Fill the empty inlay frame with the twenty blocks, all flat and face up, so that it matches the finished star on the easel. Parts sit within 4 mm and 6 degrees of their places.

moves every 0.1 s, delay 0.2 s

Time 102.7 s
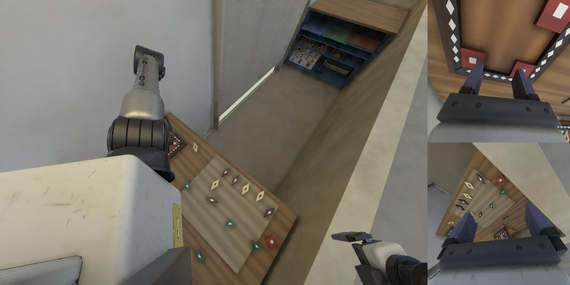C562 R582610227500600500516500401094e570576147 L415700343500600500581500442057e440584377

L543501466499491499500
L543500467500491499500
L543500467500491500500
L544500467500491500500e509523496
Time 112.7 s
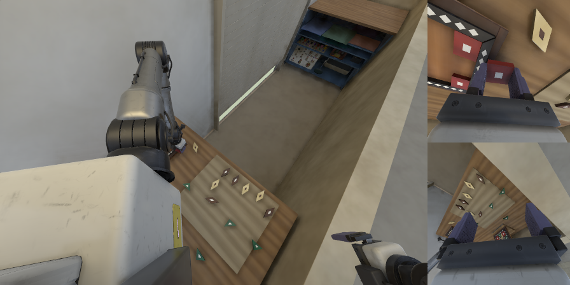C562 R582610227500600500516500401094e570576147 L443700349500600500586500449043e445577379

L462500537500509500500
L465501534501508500500
L470504529501507500500
L477506523500506500500
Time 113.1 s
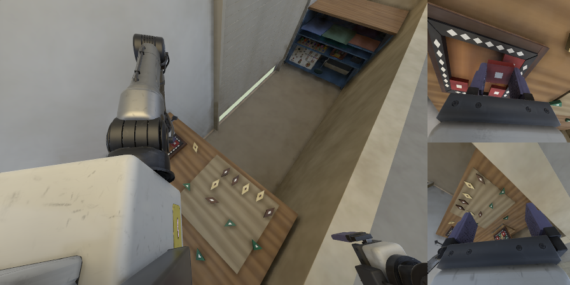C562 R582610227500600500516500401094e570576147 L425700367500600500578500437043e444575379

L483507517500504500500
L488506511500503500500
L493504507
L497502503
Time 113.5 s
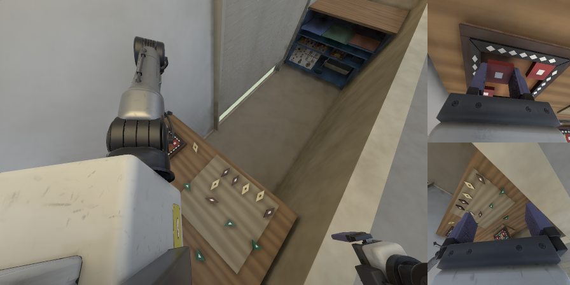C562 R582610227500600500516500401094e570576147 L417703375500600500573500432043e443579379

L499501501
hold
hold
hold
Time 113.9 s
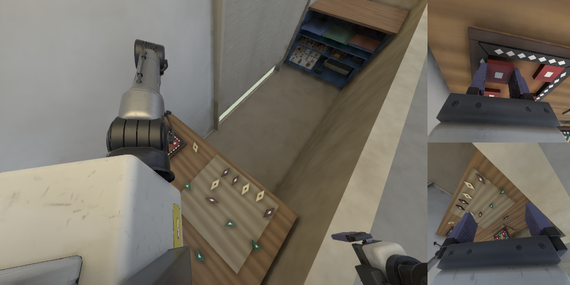C562 R582610227500600500516500401094e570576147 L416703375500600500573500432043e442580378

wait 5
L501502500
L501504501
L501506500
L500506500
L500505501
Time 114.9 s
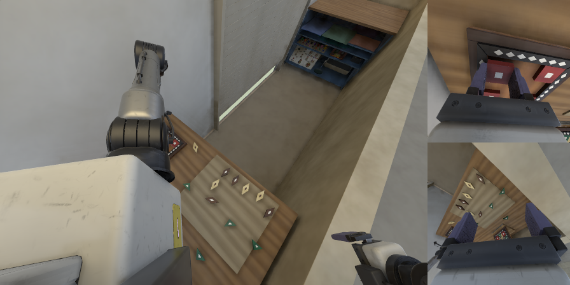C562 R582610227500600500516500401094e570576147 L416705376500600500573500432043e442581378

L500503502
L500502503500501500500
hold
hold
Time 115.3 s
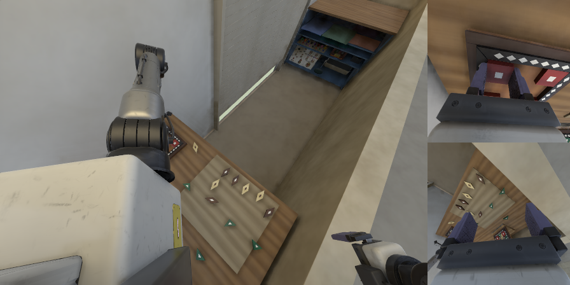C562 R582610227500600500516500401094e570576147 L416706376500600500573500431043e442583378

L500500501
hold
hold
L500500501500500500514
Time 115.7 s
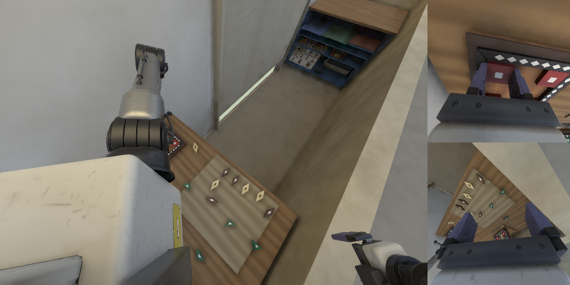C562 R582610227500600500516500401094e570576147 L416707376500600500572500431043e442583378

L500500501500500500508
hold
hold
hold
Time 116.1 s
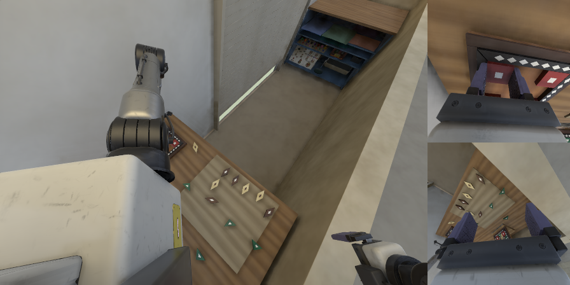C562 R582610227500600500516500401094e570576147 L416707377500600500573500431048e442583378

hold
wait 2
L500493499
L501488498500500500493
L505488494500501500500
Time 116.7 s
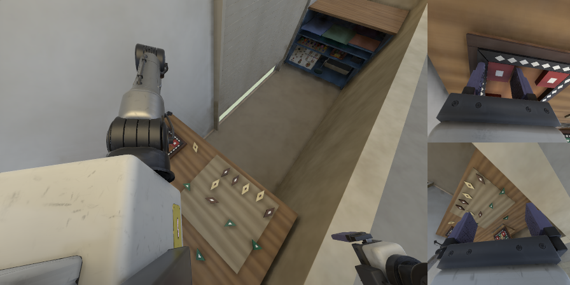C562 R582610227500600500516500401094e570576147 L416706377500600500572500431051e442582378

L510491487500502500500
L517493478500503500500
L523494471500505500500
L529496465500506500500
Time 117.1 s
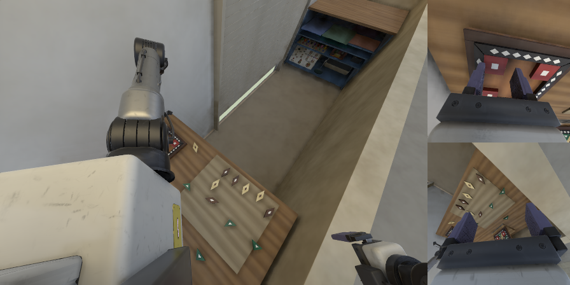C562 R582610227500600500516500401094e570576147 L419702373500600500571500430044e443577379

L532499460500507500500
L534500457500507500500
L534501457500507500500
L533501458500507500500
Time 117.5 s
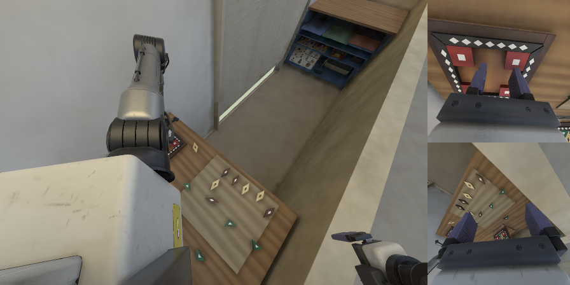C562 R582610227500600500516500401094e570576147 L432700357500600501564500424044e444577379

L533500458500507500500
L533500458499507500500
L533500458499507500500
L534500458500507500500
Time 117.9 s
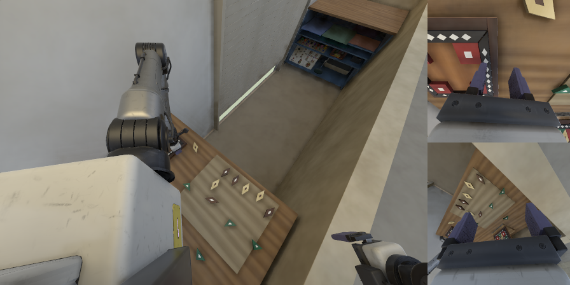C562 R582610227500600500516500401094e570576147 L447700339500600501556500417044e445584378

L533500458500507500500e510532494
L533501458500507500500
L534500459500507500500
L533500458500507500500
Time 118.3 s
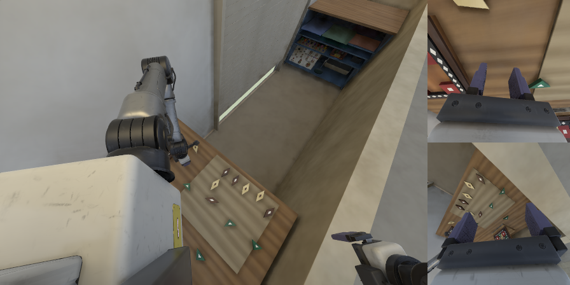C562 R582610227500600500516500401094e570576147 L463700318500600500546500411044e448598375

L533500458500507500500
L534500458500507500500
L534500458500506500500
L533501458500506500500
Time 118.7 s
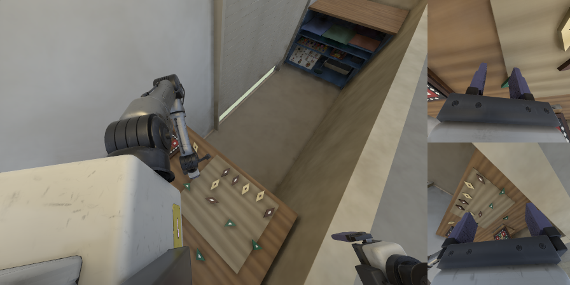C562 R582610227500600500516500401094e570576147 L475700302500600500537500407044e456615368

L533501458500507500500
L534500458500507500500
L534499458500507500500
L534500458499507500500
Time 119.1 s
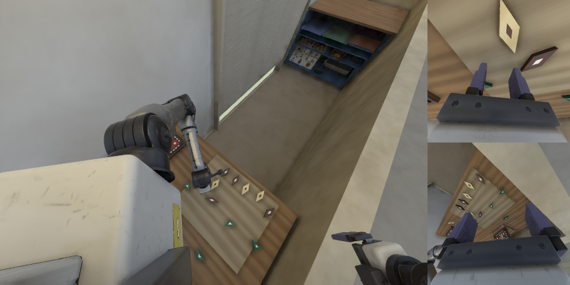C562 R582610227500600500516500401094e570576147 L492700282500600501527501404044e468632356

L533500458499507500500
L533500458500506499500
L533500458500506499500
L530501463500506500500
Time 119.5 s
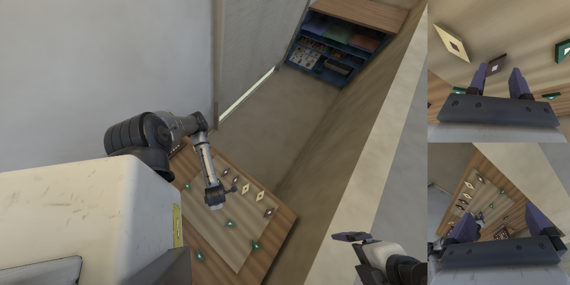C562 R582610227500600500516500401094e570576147 L504700266500600500518500402044e483643341

L526503468500506500500
L520505475500504500500
L515506480500503500500
L510505487
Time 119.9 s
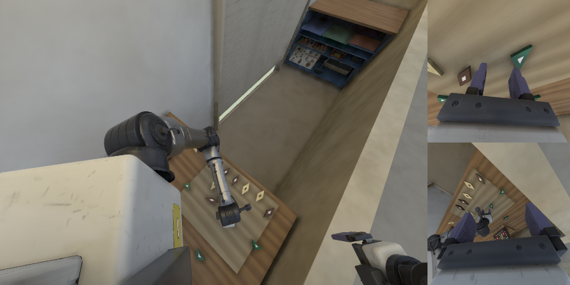C562 R582610227500600500516500401094e570576147 L518702249500600500509500400044e494647327

L506503493500501500500
hold
L501500499
L500500500
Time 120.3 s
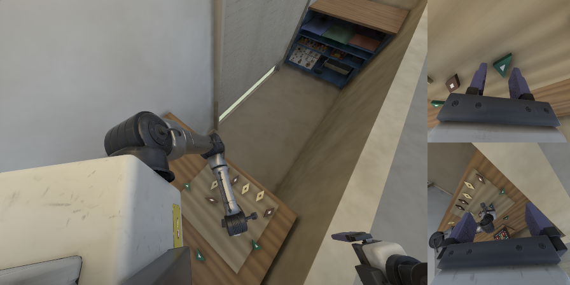C562 R582610227500600500516500401094e570576147 L521703245500600501507501400044e497648323

hold
hold
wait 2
L499507499
L498514499499500499500
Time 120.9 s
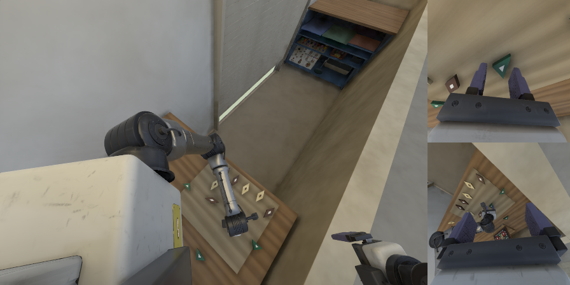C562 R582610227500600500516500401094e570576147 L521703245500600500507501400044e497648323

L498514499
L500509500
L501506500
L500504500
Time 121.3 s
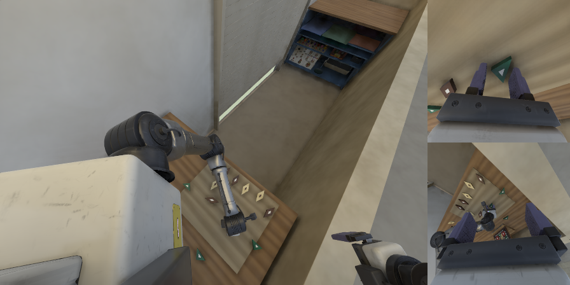C562 R582610227500600500516500401094e570576147 L520708245500600500507500400044e495649322

hold
hold
L500500500500500500460
L500500500500500500460
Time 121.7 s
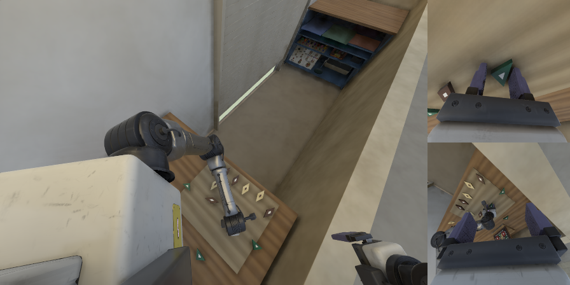C562 R582610227500600500516500401094e570576147 L520709245501600500507500400044e495649322

L500500500500500500460
L500500500500500500460
L500500500500500500467
hold
hold
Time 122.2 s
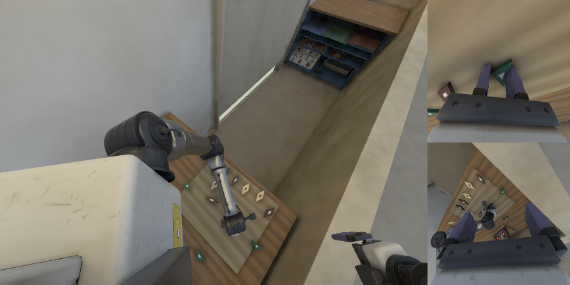C562 R582610227500600500516500401094e570576147 L520709245501600500507500400030e495649322

hold
L500493500
L499486501
L495484506500498500500
L489485513500497500500
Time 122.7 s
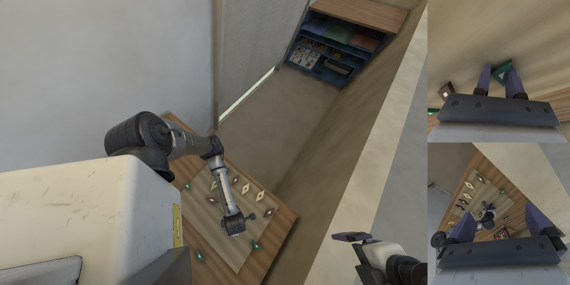C562 R582610227500600500516500401094e570576147 L520706245501600500507500400030e496648323

L481487521500496500500
L474489529500494501500
L468493535500493501500
L465498539501492500500
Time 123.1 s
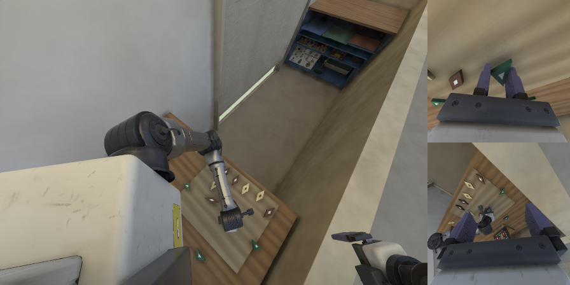C562 R582610227500600500516500401094e570576147 L512700254500600499513499401030e490646332

L462500541501491500500
L462501541500491500500
L462500541500492500500
L463500541500492500500
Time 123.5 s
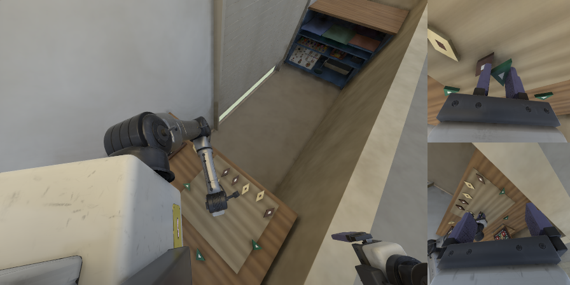C562 R582610227500600500516500401094e570576147 L499700269501600500525500403030e475638348

L463500540500492500500
L463501541500491500500
L463500541500491500500
L463500541500492500500
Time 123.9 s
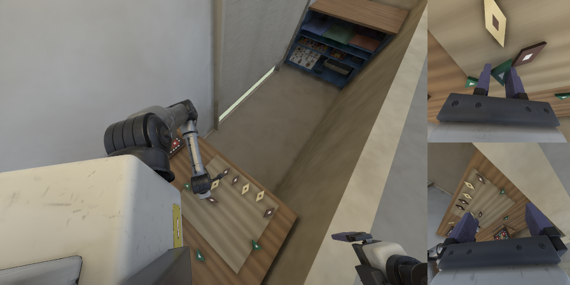C562 R582610227500600500516500401094e570576147 L482700286501600500536500407030e460625362

L463500541500492500500
L463500541500491500500
L462500541500491500500
L462500541500492500500
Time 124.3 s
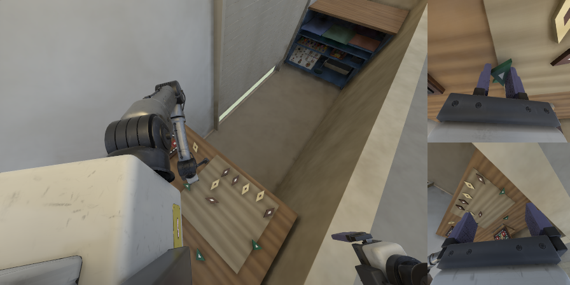C562 R582610227500600500516500401094e570576147 L466700304501600500548500412030e449607372

L463500541500492500500
L463500541500491500500
L463500541500491501500
L463500541500492501500
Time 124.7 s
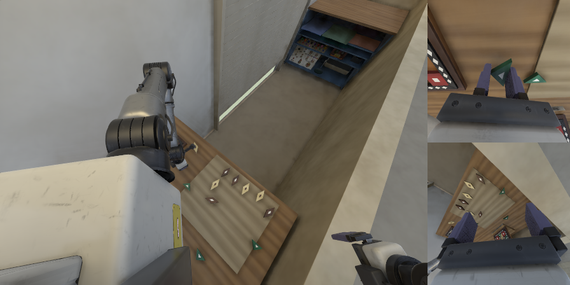C562 R582610227500600500516500401094e570576147 L448700324501600500561499420030e444591377

L467502537501493500500
L471504532501494500500
L477506524500495500500
L482506519500496500500
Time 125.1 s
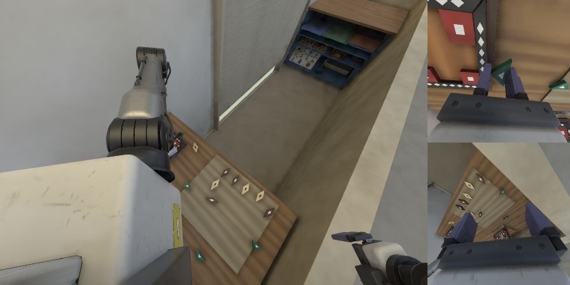C562 R582610227500600500516500401094e570576147 L435700339501600500568500427030e443583378

L489506512500497500500
L493504507500498500500
L497502503
hold
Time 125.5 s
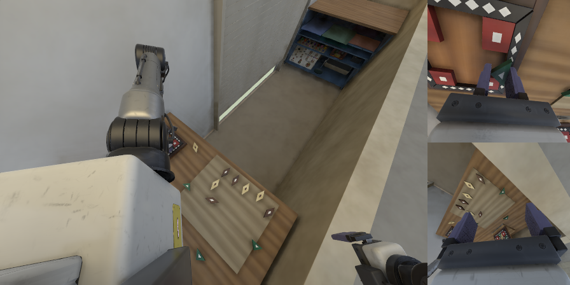C562 R582610227500600500516500401094e570576147 L428703346501600500572500431030e442583378

hold
hold
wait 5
L500503500
L500505500
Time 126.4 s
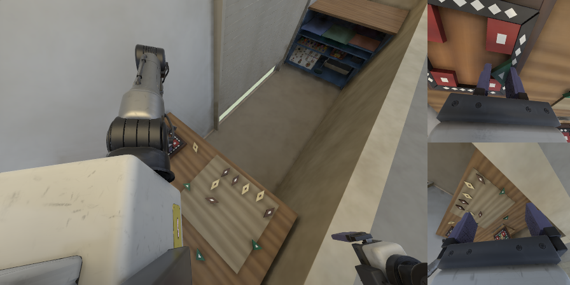C562 R582610227500600500516500401094e570576147 L428703346501600500572500431030e442583378

L500507500498500499500
L500507501497500497500
L500506500494500493500
L500505500492500491500
